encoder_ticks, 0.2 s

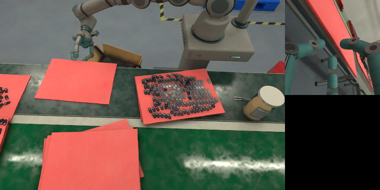R joints 106 89 6 26 77 96 -63, 91 -689 -2, 99 -6 -14, 2 -87 50, 37, tips 0 -28 179, 25 14 179, -24 14 179. Camera 813 -339 791, -53 2 -85, -2 100 3
3253,3065,2116,2343,2920,3145,1329,37,0,-28,179,25,14,179,-24,14,179

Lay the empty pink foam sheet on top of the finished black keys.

3240,3051,2126,2357,2926,3131,1323,28,0,-23,179,20,11,179,-20,12,179
